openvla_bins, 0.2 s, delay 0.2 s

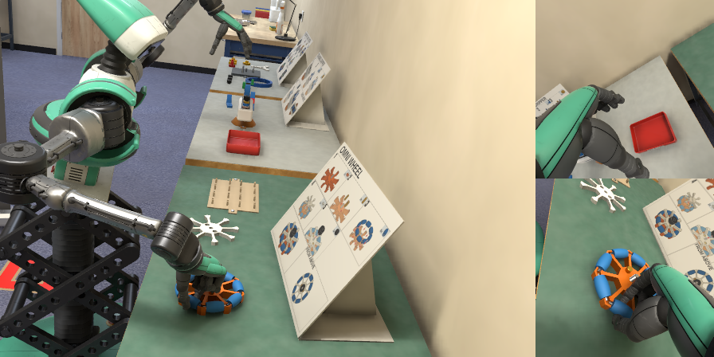R -148 238 1068, -16 90 40, 51 -27 82, 8, tips 16 30 124, 15 61 125, 7 45 63, -10 42 56, -22 42 51. L -125 -414 1791, -13 92 38, -97 -5 -22, 96, tips 15 12 123, 21 -106 124, 4 -106 125, -13 -107 122, -28 -104 102. Base. Camera 663, 13 -92 -38

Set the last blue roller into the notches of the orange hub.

128 128 128 128 128 128 0 127 122 130 127 134 131 128 128 128 128 128 128 128 128 128 128 128 128 128 128 128 255 128 128 128 128 128 128 128 128 128 128 128 128 128 128 128 128 128 128
